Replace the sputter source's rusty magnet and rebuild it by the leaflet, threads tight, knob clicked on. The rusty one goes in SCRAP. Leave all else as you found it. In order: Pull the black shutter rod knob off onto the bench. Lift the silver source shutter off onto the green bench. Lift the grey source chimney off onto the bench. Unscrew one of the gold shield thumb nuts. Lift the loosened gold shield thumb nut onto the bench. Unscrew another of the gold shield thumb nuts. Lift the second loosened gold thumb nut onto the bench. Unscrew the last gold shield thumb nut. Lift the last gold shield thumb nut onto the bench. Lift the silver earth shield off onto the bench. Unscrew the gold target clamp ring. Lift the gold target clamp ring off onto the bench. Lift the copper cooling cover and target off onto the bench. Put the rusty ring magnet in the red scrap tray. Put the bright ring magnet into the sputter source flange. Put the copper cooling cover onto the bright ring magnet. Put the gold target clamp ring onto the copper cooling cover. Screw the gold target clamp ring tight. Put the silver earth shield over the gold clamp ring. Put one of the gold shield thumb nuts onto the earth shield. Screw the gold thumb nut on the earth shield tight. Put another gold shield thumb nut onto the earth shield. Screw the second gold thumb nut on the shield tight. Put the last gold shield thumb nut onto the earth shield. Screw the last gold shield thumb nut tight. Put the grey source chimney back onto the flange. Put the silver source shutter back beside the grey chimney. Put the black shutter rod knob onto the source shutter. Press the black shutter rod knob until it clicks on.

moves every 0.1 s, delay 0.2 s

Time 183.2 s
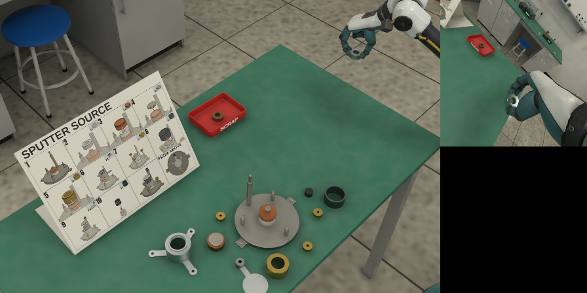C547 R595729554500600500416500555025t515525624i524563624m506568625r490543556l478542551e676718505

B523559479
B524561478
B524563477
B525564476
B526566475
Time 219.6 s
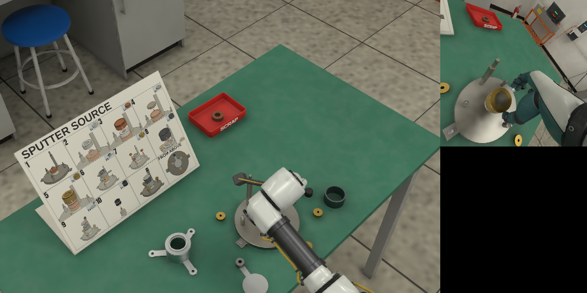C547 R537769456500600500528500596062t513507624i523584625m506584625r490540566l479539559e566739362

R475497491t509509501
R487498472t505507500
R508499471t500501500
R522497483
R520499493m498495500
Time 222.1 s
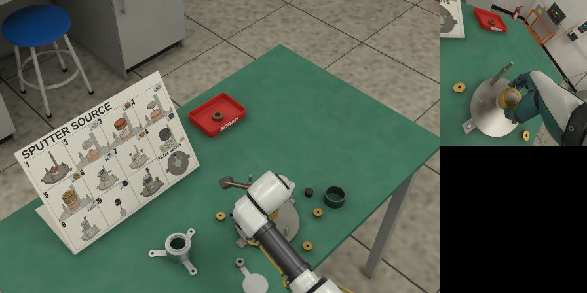C547 R531769452500600500528500596048t515518624i523582626m506581625r490540564l479539557e561740360

R500498500500501500500r500500497l500500498
R500498500500505500500t503530492r500500497l500500498
R500498500500508500500r500501497l500501498
R500498500500509500500
R501498500500510500500
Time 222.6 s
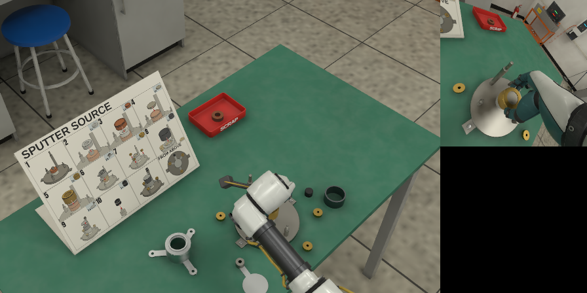C547 R531769453499600500530500595047t514518624i523580626m507580625r490540559l479540554e561740360

R501498499500511500500t507530492r500501499l500501499
R501498499501510500500
R501498499501508499500
R501498499500506499500t509530492r499501499l500501499
R501498499500504500500
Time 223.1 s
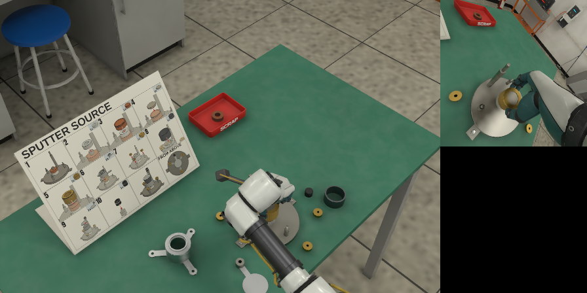C547 R531769453499600500545500589047t511518624i524580626m507580625r490541557l478541552e557739360

R501498499500504500500
R501498499500504500500t510530492m498484496r500501499
R501498499500505500500
R501498499500505500500
R501498499500505500500
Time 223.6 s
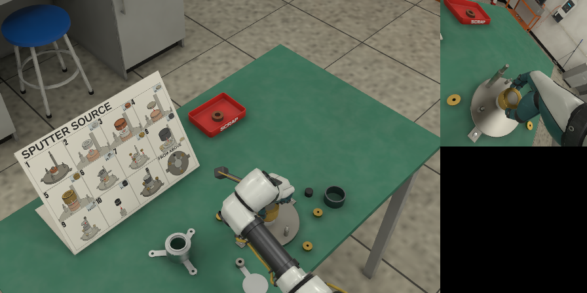C547 R531769453499600500551500586047t512518624i524580626m507580625r490542556l478542551e555738361

R501498499500504500500
R501498499500504500500
R501498499500505499500t510530492
R501498499500505499500
R501498499500507500500
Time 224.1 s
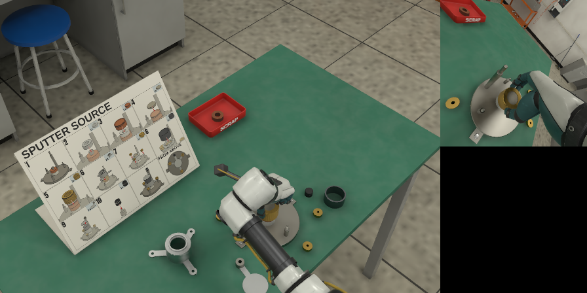C547 R531769453499600500556501583047t513518624i524580626m506580625r490543556l478542551e554737361

R501498499500509500500
R502498499500509500500
R502498499500507500500
R502498498500506500500
R500498499500499500500t511531491
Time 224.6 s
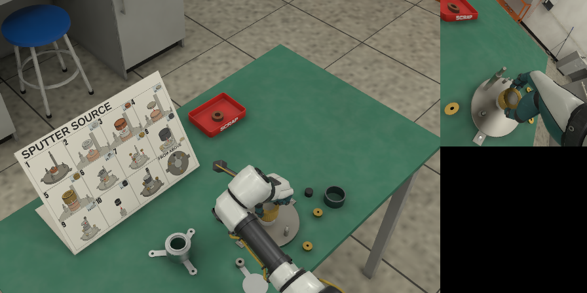C547 R531769453499600500564501577047t514518624i524580626m507580625r490543556l478542551e551736362

R500498499500498500500
hold
hold
hold
Rt508523495i498493499m499488498
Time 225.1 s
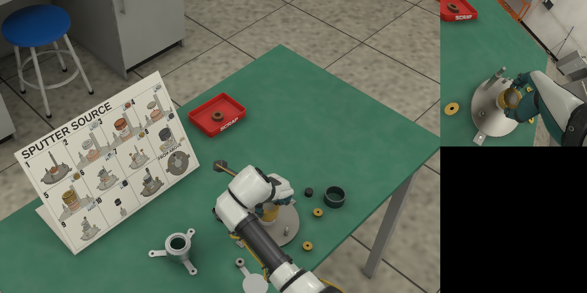C547 R531769453499600500563501577047t515518624i524580626m506580625r490543556l478542551e551736362

R501497499t503508499i499498500m500496500
Rt500499500i500501500m500501500
Rt500497500i500503500m500503500
Rt500496500i500505500m500505500
Rt501490500i500507500m500508500r500498504l501498503
Ri500503500m500503500r500499504l501497504
R499498498t500496500m500499500r500498507l500499503
Rl500499502
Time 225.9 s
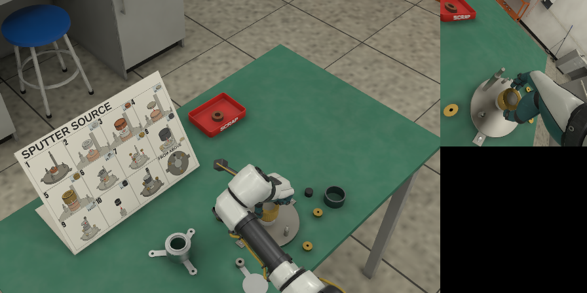C547 R531769453499600500564501577060t515511625i524586626m507587625r490542557l478542552e551736363

R499498497t500502500r500500504l500500502
Rt500501500r500500502
Rr500500502l500500502
Rr500500502
Rl501500502
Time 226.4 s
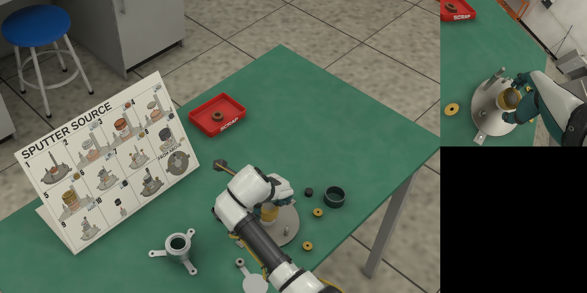C547 R531769453499600500564501576064t515507625i524586626m507586625r490540564l478540556e551736362

R500492499t500495500i500505500m500506500
R500481499
R492476496501498500500m500504500l500500501
R478483490500496500500
R463493484500493500500
R452501481500490499500
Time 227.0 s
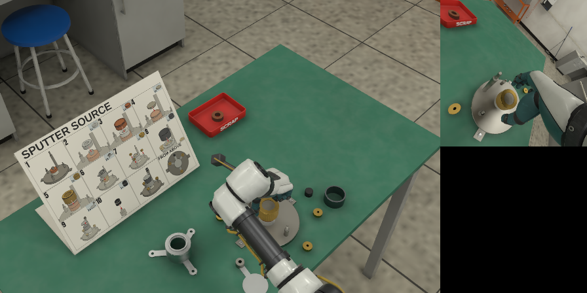C547 R528763452499600500563501578073t515503625i524591626m507591625r490540566l479540559e550735363

R447507479500489499500
R447508479500489500500
R446508478501488500500
R446508478501488500500
R448508479500489500500
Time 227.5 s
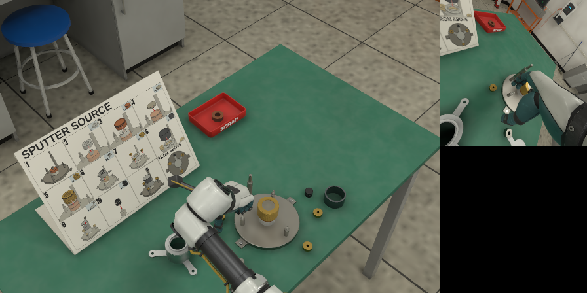C547 R506765443500600499550501587073t515503625i524591626m507591625r490540566l478539559e536734355

R449507480500490500500
R456505483500491500500
R468504486500493501500
R481502491501496501500
hold
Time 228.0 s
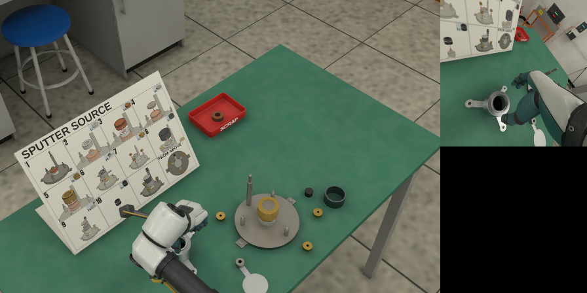C547 R478769432501600500531500595073t515503625i524591626m507591625r490540566l478539559e522729347

R499498498500499500500
R500498499
hold
R500498499
hold
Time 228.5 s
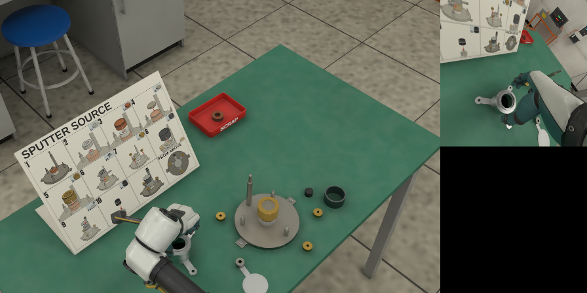C547 R474770431500600500528500596073t515503625i524591626m507591625r490540566l478539559e520728346

hold
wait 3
R501499499
hold
R501498499
hold
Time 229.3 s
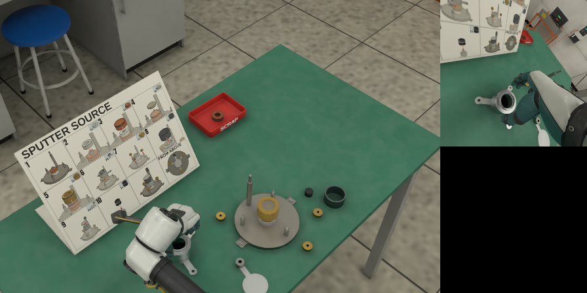C547 R474770431500600500528500596073t515503625i524591626m507591625r490540566l478539559e520728346

R500498499
R500500499
R500506498
R500513497t500504500i500496500m500495500
R500517498
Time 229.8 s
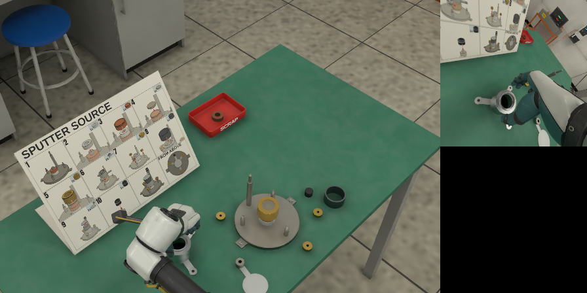C547 R475771431500600500528500596073t515503625i524591626m507591625r490540566l478539559e520728346

R500515499t500504500i500496500m500495500
R500508499t500504500i500496500m500495500
R500502498t500504500i500496500m500495500
Rt500504500i500496500m500495500
Rt500499500i500496500m500500499
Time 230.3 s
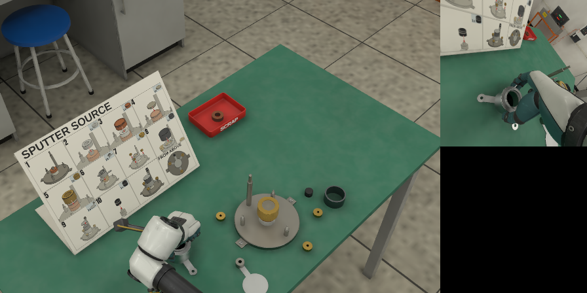C547 R475778431500600500528500596061t515508625i524585626m507584626r490540566l478539559e521729346

Ri500495500m500501500
Rt500502500i499500500m500498500
Rt500511500i499498500m500494500r500500498l501500499
Rt501518498i499495499m500492498r500500497l501500497
Rt501519498i500492499m500492498r500500497
Rt501518498i500491499m500490498r500500497l500500498
R501496499r500500497l500500498
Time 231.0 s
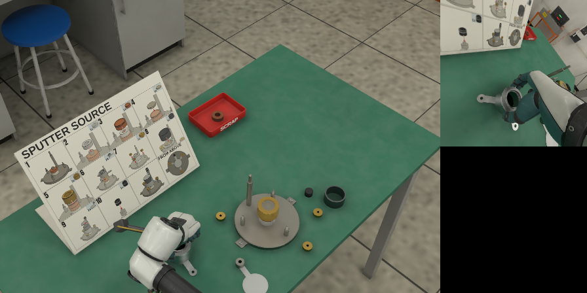C547 R475778431500600500528500596057t515510625i523582626m507583625r490540565l479540558e521729346

R501486499m499489498r500500497l500500498
R503476499500499501500r500500497l501501498
R514470501
R530471503500498500500r500501497l500501498
R544475505500497500500
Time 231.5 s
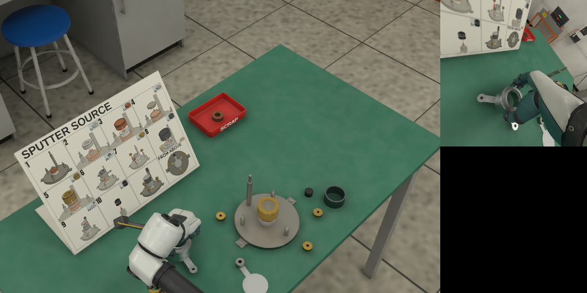C547 R475774431500600500528500596056t515510624i524582625m506582625r490540560l479540554e521730346

R550480506500496500500
R553482510500496499500t500518498r500501499l500501499
R553481513500496499500
R551481518500496500500
R549481522500496500500r499501499l500500499
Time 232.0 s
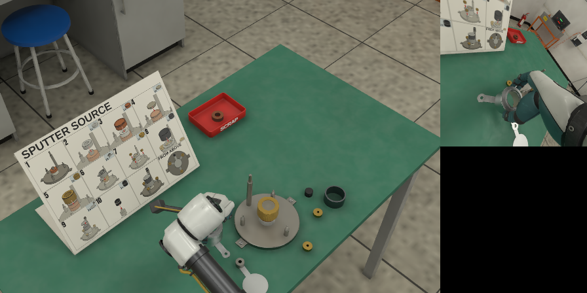C547 R497762434499600500523500597056t515510624i524582625m506582625r490541557l478541552e534738347

R547481526500496500500
R545481528500496499500
R538489525500497499500
R530498520501498500500
R517509511
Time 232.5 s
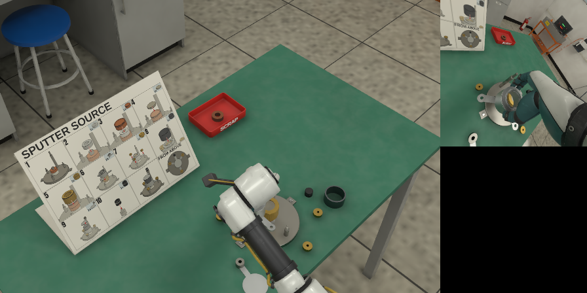C547 R522754447500600500515500599056t515510624i524582625m506582625r490542556l478542551e556739360

R507513504
R501509499
hold
hold
R500498499500499500500
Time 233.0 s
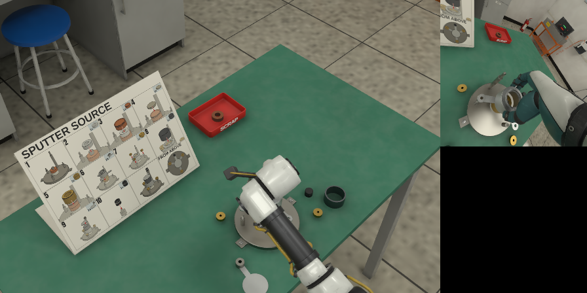C547 R531758453500600500513500599056t515510624i524581625m506582625r490542556l478542551e565738363

hold
R500498499500500500500
hold
hold
hold
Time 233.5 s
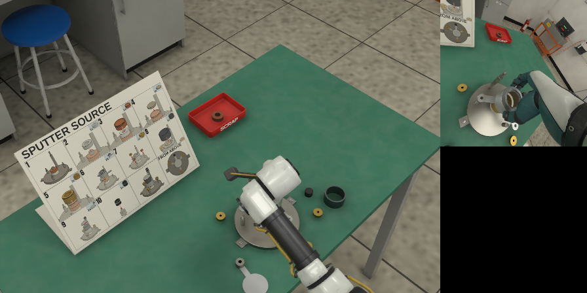C547 R531758453500600500513500599056t515510624i524581625m506582625r490542556l478542551e565738363

R500500498
R500502498
R500503498
R500503498
R500504498
R500504499
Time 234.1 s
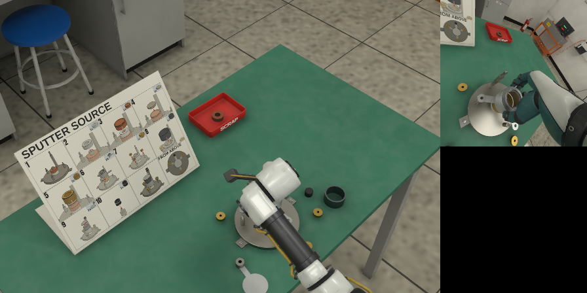C547 R531759453500600500513500599056t515510624i524581625m506582625r490542556l478542551e565739363

R500503499
R500503499
R500503498
R500503498
R500503498
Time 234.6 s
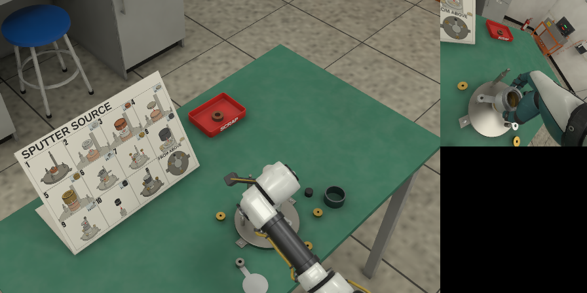C547 R531763453500600500513500599056t515510624i524581625m506582625r490542556l478542551e565739362

R500504499
R499504499
R499504499
R500503498
R500503498
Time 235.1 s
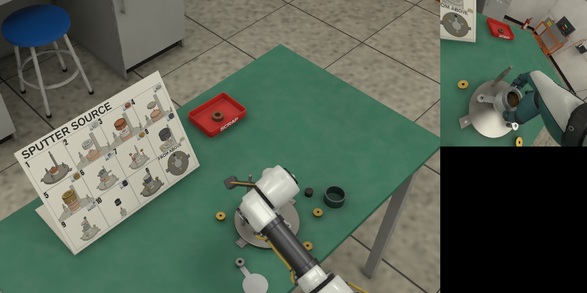C547 R531766453500600500513500599056t515510624i524581625m506582625r490542556l478542551e565740361

R500503499
R500503499
hold
R500499498
hold
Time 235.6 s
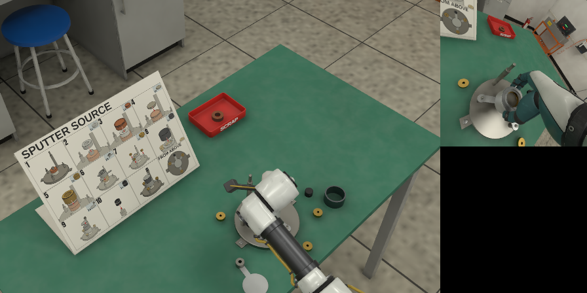C547 R531768453500600500513500599056t515510624i524581625m506582625r490542556l478542551e565740360

hold
Rt500509500i499495500m500495500
Rt500499500i500499500m500499500
Rt500498500i500502500m500502500
Rt500496500i500504500m500504500
Rt500493500i500510500m500509500r500499502l500499501
Rt500494500i500508500m500507500r501497503l501497503
R500497499t500497500i500504500r500499506l500499504
R500496499r500499504l501499503
R500488499l500501504
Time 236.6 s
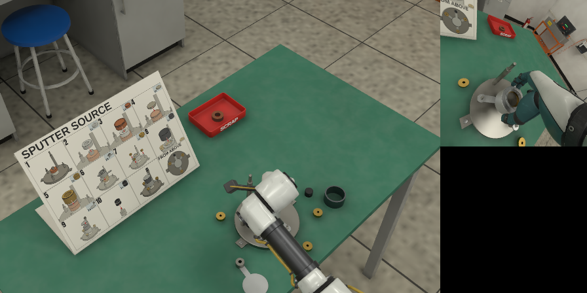C547 R531769453500600500513500599073t515502625i524591625m506591625r490541558l478540552e565740360

R500479499t500505500i500494500m500494500r500500505l501499505
R500470499t500511500i500488500m500488500
R502469496t500511500i500489500m500488500
R512481488500502500500t500510500i500488500m500488500
R523499479500504500500t500510500i500495500m500495500
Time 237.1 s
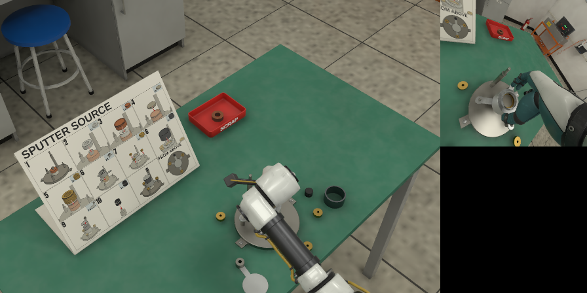C547 R531762453500600500513500599063t515507625i524585626m506585625r490540565l479539559e565739362

R530513473500506500500t500509500i500494500m500495500
R533519471500506500500t500500499i500497500
R533522470500506500500t500505499i499493499m500493499r500500498l500501498
R532523471500507500500t500503500i500498500m500499500r500500499l500501500
R525525476499506500500t501510499i500497499m500497499r500500498l500500499
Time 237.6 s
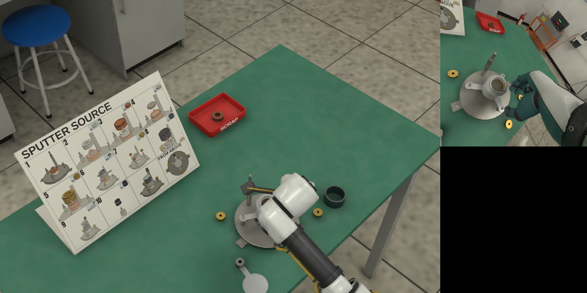C547 R543762443500600501520500598037t515520624i524573626m506573625r490540566l479539560e580743356

R519526483499504499500t500500501i500502500m500501500r500500501l500499501
R510523491
R504518496
R500510498500500500500t500498500
R499503499
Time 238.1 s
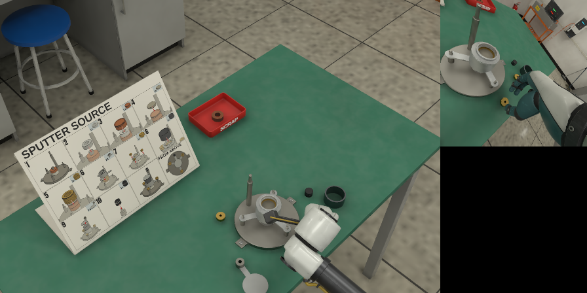C547 R555775433500600500528500596031t515524625i524571625m506571625r490540566l478539559e596744346

hold
hold
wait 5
R499498500
hold
hold
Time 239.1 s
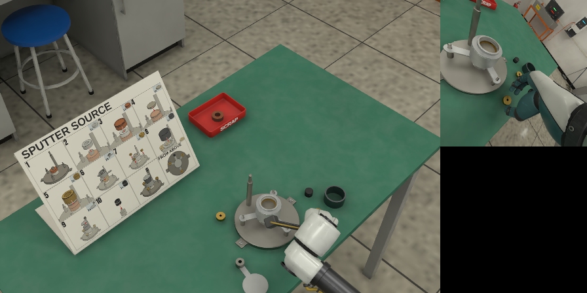C547 R555778433500600500528500596034t515522625i523571625m506571625r490540566l478539560e596745345

R499499499
hold
R499499499
R499504499
R498510498t500506499i500496500m500496500
R499512498
R499510499t500505500i500496500m500496500
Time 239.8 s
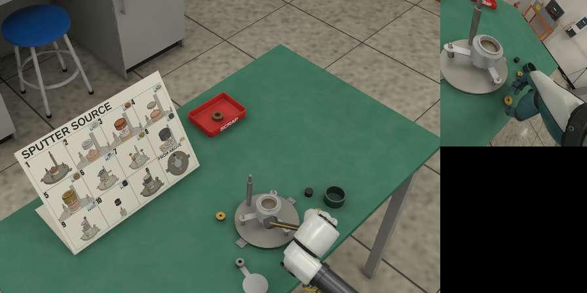C547 R555780433500600500528500596033t515522625i523571625m506571625r490540566l478539560e595745344

R500506499t500503500i500496500m500496500
Rt500503500i500496500m500496500
Rt500503500i500496500m500496500
R499498499t500503500i500496500m500501500
Rt500498500i500496500m500501500
